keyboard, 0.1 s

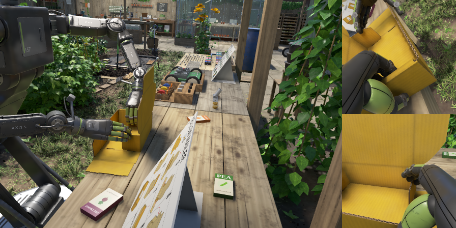R -197 456 908, 35 69 64, 94 -30 -19, 96, tips 16 -20 119, 21 113 119, 5 114 121, -12 114 117, -28 111 98. L -159 487 1115, -1 100 -7, 12 7 99, 17, tips 15 -34 123, 21 -65 125, 4 -66 125, -12 -65 121, -28 -63 109. Base. Camera 514, 2 37 93, 100 -5 0

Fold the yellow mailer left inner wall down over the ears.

R> middle -1 0 0 L> x16
